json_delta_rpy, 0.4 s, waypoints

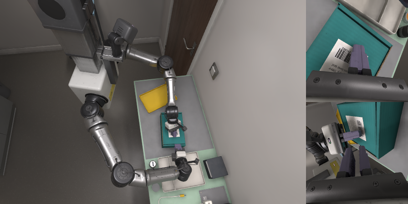R 559 -330 162, -14 83 -55, 9 -54 -84, 12. L 537 -236 101, 23 -61 -76, -83 -54 18, 0. Base. Camera 370 -533 1220, 0 42 -91, 99 13 6

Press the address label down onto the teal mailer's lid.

{"right": {"position": {"x": 0.7, "y": -2.3, "z": 3.1}, "grip": 0.56}, "left": {"position": {"x": 0.1, "y": 1.5, "z": 8.0}, "rotation": {"roll": 0.3, "pitch": -0.5, "yaw": -0.4}, "grip": 0.43}, "base": {"forward": 0.0, "left": 0.1, "turn_left": 0.0}}
